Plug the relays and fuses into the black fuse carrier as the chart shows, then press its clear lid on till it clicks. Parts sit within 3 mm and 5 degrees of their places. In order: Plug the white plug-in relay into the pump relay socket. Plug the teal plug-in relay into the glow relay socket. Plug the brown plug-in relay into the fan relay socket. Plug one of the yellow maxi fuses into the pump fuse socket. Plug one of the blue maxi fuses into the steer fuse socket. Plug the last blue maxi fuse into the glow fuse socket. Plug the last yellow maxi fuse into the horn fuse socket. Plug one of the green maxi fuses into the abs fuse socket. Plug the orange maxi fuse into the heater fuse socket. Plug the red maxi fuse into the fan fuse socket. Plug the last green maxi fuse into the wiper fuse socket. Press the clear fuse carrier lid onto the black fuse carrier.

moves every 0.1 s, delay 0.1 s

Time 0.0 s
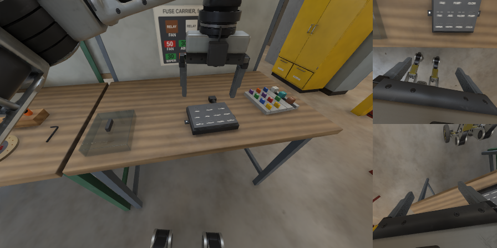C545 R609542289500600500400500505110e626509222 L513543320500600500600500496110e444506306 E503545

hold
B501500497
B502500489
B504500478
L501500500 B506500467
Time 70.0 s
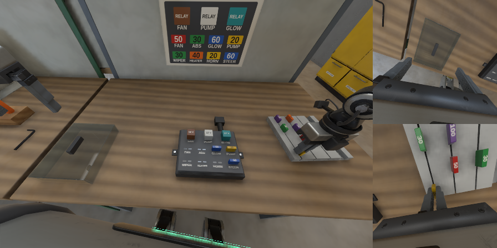C549 R597597302500600500600500503008e627536237 L406551304500600500599500511110e370528250 E509550

R488464500500495500500e500491505
R478465500500490500500e498494512
R472475500500486500500
R470485500500483500500
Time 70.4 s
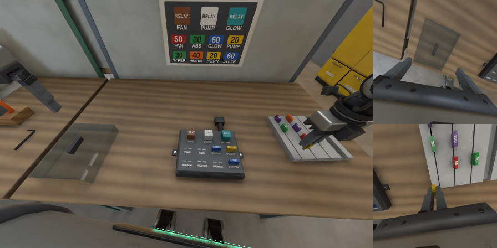C549 R592584302500600500599500511008e627533239 L406551304500600500599500511110e370528250 E509550

R469492499499481500500
R469495499500481500500
R469498498500481500500
R470499497500481500500
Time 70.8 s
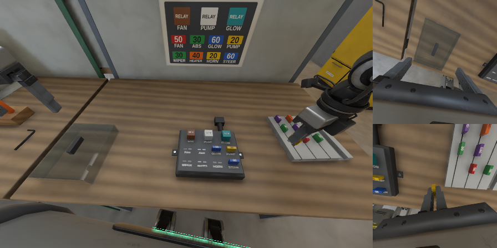C549 R579579302500600500593500537008e625533248 L406551304500600500599500511110e370528250 E509550

R470500497500481500500
R470500497500481500500
R470500496500481500500
R470500496500481501500
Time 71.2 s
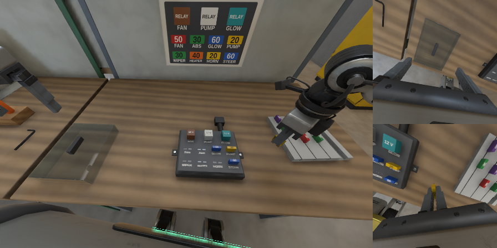C549 R566579301500600500579499561008e622535257 L406551304500600500599500511110e370528250 E509550

R470500495500481501500e487498522
R470500495499481500500
R471500494500481500500
R471501494500481500500
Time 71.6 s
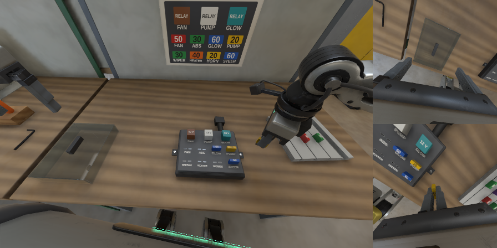C549 R553578299500600500559500581008e616534266 L406551304500600500599500511110e370528250 E509550

R470501493500481500500
R470501493500481500500
R470502493500481501500
R471504492500482501500
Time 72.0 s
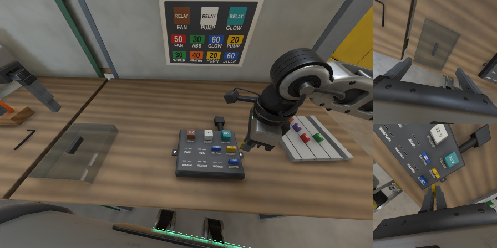C549 R540579296501600500533500594008e608535276 L406551304500600500599500511110e370528250 E509550

R470507491500482500500
R471511491500484500500
R477517493500490500500
R485521495
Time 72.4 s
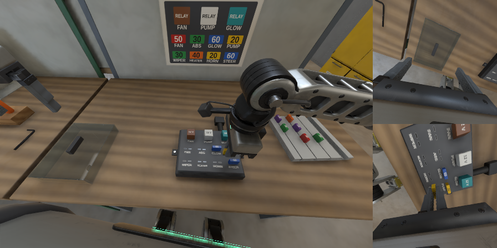C549 R528582292500600500508500600008e599538284 L406551304500600500599500511110e371528250 E509550

R492514497
R497505499500500501500
hold
hold
